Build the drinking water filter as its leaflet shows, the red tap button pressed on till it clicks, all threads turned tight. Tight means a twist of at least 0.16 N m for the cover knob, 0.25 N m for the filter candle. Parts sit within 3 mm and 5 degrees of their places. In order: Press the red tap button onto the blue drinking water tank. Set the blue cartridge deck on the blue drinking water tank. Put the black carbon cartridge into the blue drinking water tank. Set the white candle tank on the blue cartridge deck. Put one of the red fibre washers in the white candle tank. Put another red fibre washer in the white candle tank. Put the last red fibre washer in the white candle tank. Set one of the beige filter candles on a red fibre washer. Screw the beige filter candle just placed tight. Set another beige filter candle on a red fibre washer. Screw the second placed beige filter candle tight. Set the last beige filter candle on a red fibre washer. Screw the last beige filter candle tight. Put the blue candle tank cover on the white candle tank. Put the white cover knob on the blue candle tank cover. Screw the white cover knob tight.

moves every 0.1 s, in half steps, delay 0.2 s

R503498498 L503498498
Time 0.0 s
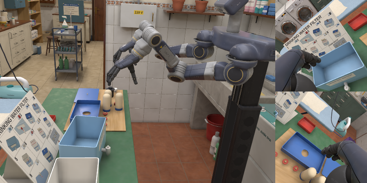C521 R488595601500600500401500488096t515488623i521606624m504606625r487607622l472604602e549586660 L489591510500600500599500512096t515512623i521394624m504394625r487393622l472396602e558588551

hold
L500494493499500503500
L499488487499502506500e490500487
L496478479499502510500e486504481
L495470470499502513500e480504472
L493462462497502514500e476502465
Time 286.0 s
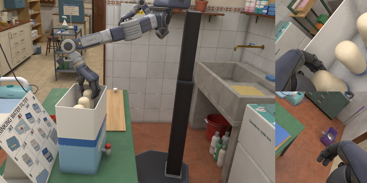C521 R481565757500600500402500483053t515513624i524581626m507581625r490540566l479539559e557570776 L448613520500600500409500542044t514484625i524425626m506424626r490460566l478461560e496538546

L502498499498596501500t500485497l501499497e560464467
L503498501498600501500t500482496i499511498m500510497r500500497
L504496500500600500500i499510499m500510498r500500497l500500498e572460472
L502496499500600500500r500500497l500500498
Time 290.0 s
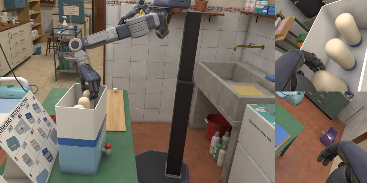C521 R481565757500600500401500483053t515513624i524581626m507581625r490540566l479539559e558570776 L449613519499600500425500566054t515488625i524419626m506419626r490460566l478461560e503534542

L503498501t500489500i500511500
Lt500497499i499501499m500501498r500500499l501500499
L501498502500522500500t501490498i499502499m500502498r500500497l501499498
L501500502500562500500t502483496i498506498m500506497l501500497e534476479
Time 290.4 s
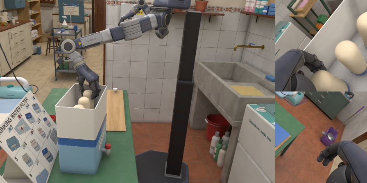C521 R481565757500600500402500483053t515513624i524581626m507581625r490540566l479539559e557570776 L449613519500600500409500542044t515484625i525425626m506425627r490460566l478461560e496538546

L502498499498592501500t501484497r500500497l501500497
L503496501498600501500t501483497i499511498m500511497r500500497e567460468
L504496500500600500500r500500497l500500498
L502498499500600500500t500483497r500500497l500500498e572464476
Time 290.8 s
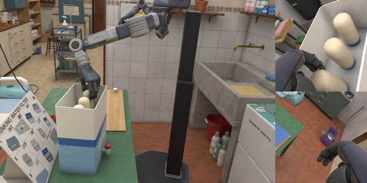C521 R481565757500600500401500483053t515513624i524581626m507581625r490540566l479539559e557570776 L448613520500600500441500581043t516482624i523424625m506424625r490460563l479461556e503534542

L502498499500600500500m500509498r500500497l500500498
L503498501500600500500e580466485
L503498501499600503500r500499498l500499498
L503498501501600502500e569466497
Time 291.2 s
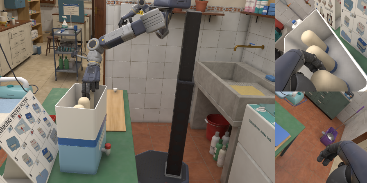C521 R481565757500600500402500483053t515513624i524581626m507581625r490540566l479539559e557570776 L448613520500600500514500599042t516482624i524425625m506425625r491460559l479461554e519526536

L503498501500586500500
L503498501498558501500r499499499l500499499
L503498501501536502500
L503498501501528502500e493474504
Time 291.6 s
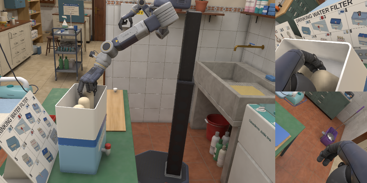C521 R481565757500600500402500483053t515513624i524581626m507581625r490540566l479539559e557570776 L448613520501600500570500571042t516482624i524425625m506425625r491459558l479460552e533519536

L503498501501528502500r500499499l500499499
L503498501500528500500
L503498501500528500500e490486504
L502496499500522500500
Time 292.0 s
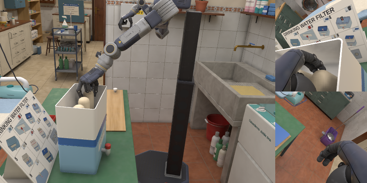C521 R481565757500600500402500483053t515513624i524581626m507581625r490540566l479539559e557570776 L448613520500600500587500549042t516482624i524425625m506425625r490458557l478458551e533513537

hold
L503496501499504503500
hold
L501496502500500500500t499482497r500499499
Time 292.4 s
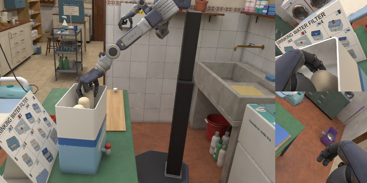C521 R481565757500600500402500483053t515513624i524581626m507581625r490540566l479539559e557570776 L448613520500600500593500537042t516482624i524425625m506425625r490458556l478458551e532512537

Le492492503
hold
hold
L503498501
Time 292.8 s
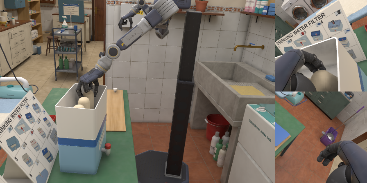C521 R481565757500600500402500483053t515513624i524581626m507581625r490540566l479539559e557570776 L448613520500600500593500537043t515482625i524425625m506425625r490457556l478458551e532512537

Lt500491499i500504500m500504499
L503496501498498501500t501500500i500499500m500500501
L503498501500496500500t500501500i500499500m500499500
L503498501500494500500t500503500i500498500m500497500e496498500
L503498501500486500500t500503500i500497500m500496499e500500500
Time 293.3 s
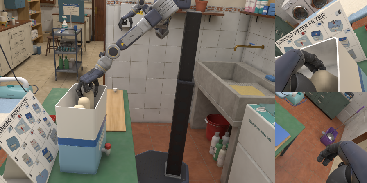C521 R481565757500600500402500483053t515513624i524581626m507581625r490540566l479539559e557570776 L448613520500600500593500538044t515483625i524424626m506424626r490457556l478458551e531511537

L504500502500474500500t500504500i500495500m500495500r500501502l500501501
L503500501500468500500r500502506l501503503
L502498499501466502500t500501500i499498500r500502506l500501504
L503498501501466502500m501500500r500502504l500501503
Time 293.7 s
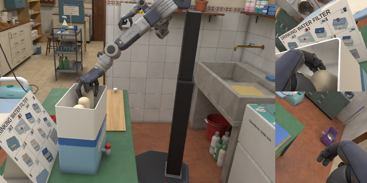C521 R481565757500600500402500483053t515513624i524581626m507581625r490540566l479539559e557570776 L449613520500600500588500548052t515487625i524421626m506420626r490458556l478458551e531511537

L503498501500464500500r500501503l500499504
L501500502500446500500l501501504e479526497
L501500502500420500500r500500502l501501504
L500498500500406500500r500500502e436532503
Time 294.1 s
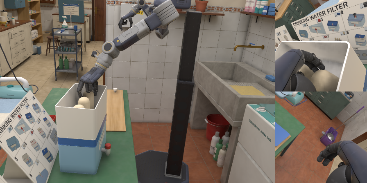C521 R481565757500600500402500483053t515513624i524581626m507581625r490540566l479539559e557570776 L449613520499600500572500569055t515488625i523418626m506418626r490460562l478460556e533517536

L500498500500402500500
L501500502499400498500r500499501e415528515
L504500502501400497500r500499501
L504498502502400499500e423534524
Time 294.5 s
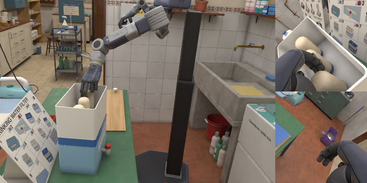C521 R481565757500600500401500483053t515513624i524581626m507581625r490540566l479539559e557570776 L448613519499600500514500599055t515488625i523418626m507418626r490460565l479461559e521524536

L504500502502400499500
L504502502502402499500e422530534
L502500503502404499500t500498500i500502500m500502500
L501496502500432500500t500490500i500510500m500511500
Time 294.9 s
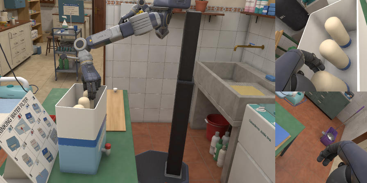C521 R481565757500600500402500483053t515513624i524581626m507581625r490540566l479539559e557570776 L448613519499600500441500581055t515488625i523418626m507418626r490460566l479461560e505532541

L504500502500470500500t500488500i500512500m500513500
Lt500490500i500506500m500503500
L501498502500504500500t501495499i500501499m500502498
L501500502500534500500t502488497i499503498m499505497r500500497l500499498e511484491
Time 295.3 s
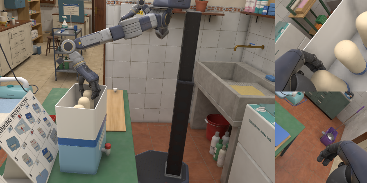C521 R481565757500600500402500483053t515513624i524581626m507581625r490540566l479539559e557570776 L448613520500600500410500543045t515484625i524424626m507424626r490460566l479461560e495536546

L502500499500574500500t502482496i499508498m499509497l501500497
L502498499500596500500t500484497r500500497l501500497
L502498499498600501500t500483497i499510499m500510498r500500497l501500497e564460470
L502498499498600501500
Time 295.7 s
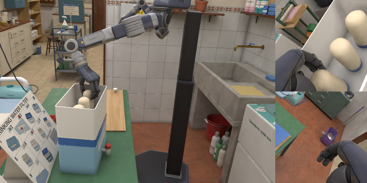C521 R481565757500600500402500483053t515513624i524581626m507581625r490540566l479539559e557570776 L448613520500600500424500565043t516482624i523424625m506424625r490460564l479461558e500533543

L502498499500600500500r500500497l500500498e573458478
L502498499500600500500r500500497l500500498
L503498501500600500500e579468486
L503498501501600502500i500508499r499499498l500499498
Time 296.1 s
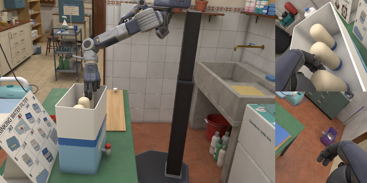C521 R481565757500600500402500483053t515513624i524581626m507581625r490540566l479539559e557570776 L448613520500600500491500600043t515483624i523425625m506425626r491460561l479461555e515525538

L502498499501598502500e564470497
L503498501501578502500
L503498501501548502500r500499499l500499499e512474504
L500498500501528502500
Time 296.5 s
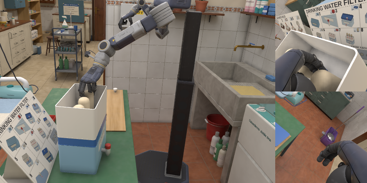C521 R481565757500600500402500483053t515513624i524581626m507581625r490540566l479539559e557570776 L448613520500600500563500578043t516483624i524425625m506425626r490459558l479460552e531518536

L500498500500524500500
L501498502500524500500t499482496r500499499l500499499
L501498502501526502500
L503498501501526502500e485478507
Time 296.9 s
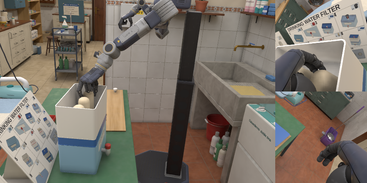C521 R481565757500600500402500483053t515513624i524581626m507581625r490540566l479539559e557570776 L449613520500600500583500556043t516483624i524425626m506425626r490458557l478459551e532513537

L502498499500524500500
L500498500498516501500
hold
hold
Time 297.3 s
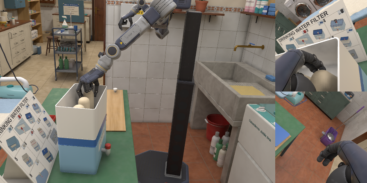C521 R481565757500600500402500483053t515513624i524581626m507581625r490540566l479539559e557570776 L448614520500600500592500540043t515483624i524425626m506425626r490458556l478458551e530510538

hold
L503498501500498500500t500490499i499504499m500505499
Lt500499500i500501500m500501500e500500500
L502498499500496500500t500501500i500499500m500499500e502502499
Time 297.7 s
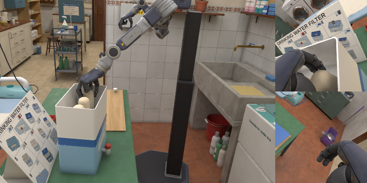C521 R481565757500600500402500483053t515513624i524581626m507581625r490540566l479539559e557570776 L448614520499600500593501537043t515483624i524425626m506425626r490458556l478458551e530510537

L503498501500490500500t500502500i500497500m500497500e496498500
L504500502502480499500t500503500i500496500m500496500e497502499
L504500502502472499500t500504500i500494500m500494500r500501502l500501501
L503498501500468500500t500502500i500496500r500501504l500502504
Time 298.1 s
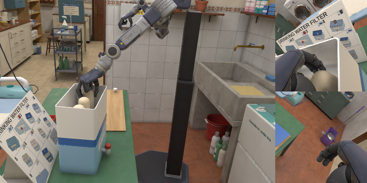C521 R481565757500600500402500483053t515513624i524581626m507581625r490540566l479539559e557570776 L448613520499600500591501541047t514486624i524424626m506424626r490458556l478458551e530510537

L502498499498468501500l501503504
L502498499500468500500t501499500m500500499r500501506l501501505
L503498501500464500500
L501500502500442500500r500501505l500500503
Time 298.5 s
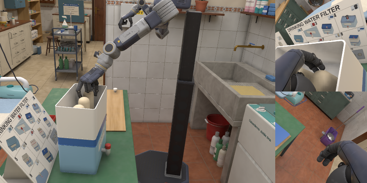C521 R481565757500600500402500483053t515513624i524581626m507581625r490540566l479539559e557570776 L448613520499600500580500561055t514489624i524419626m506418626r490459560l478460554e533515536

L501500502500416500500r500500502e452532499
L501500502500404500500r500500502l500500502
L501498502500400500500e421530509
L503500501502400499500
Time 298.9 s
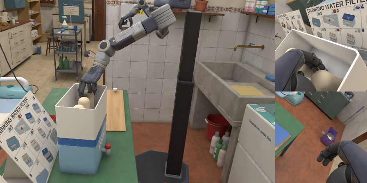C521 R481565757500600500402500483053t515513624i524581626m507581625r490540566l479539559e557570776 L448613520499600500545500589054t515488624i524419626m506419625r490460565l478461558e529522535

L503500501501402497500e417530521
L504500502501402497500
L502498503502400499500e425532531
L502500503502400499500e423528536
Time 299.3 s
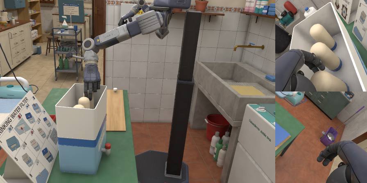C521 R481565757500600500402500483053t515513624i524581626m507581625r490540566l479539559e557570776 L448613519499600500472500596054t515488624i524419626m506419625r490460566l478461559e512529538

L501500502500406500500t500497500i500503500m500503500
L501498502500440500500t500488500i500512500m500511500
L504498502500478500500i500512500m500512500
Lt500499500i500499500m500499500
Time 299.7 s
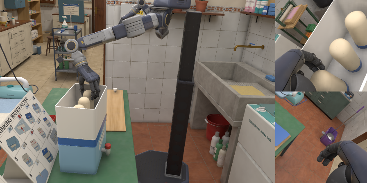C521 R481565757500600500402500483053t515513624i524581626m507581625r490540566l479539559e557570776 L448613519499600500414500551053t515487624i524419626m506419625r490460566l478461559e497536545

L503500501500506500500t501494499i499500499m500501499r500500498l501500499
L501500502500540500500t501486497i499503499m500504498r500500497l501500497e519480488
L501498502500580500500t501484497i499506499m500506498r500500497
L504498500500598500500t500483497i499510499m500510498r500500497l501500497
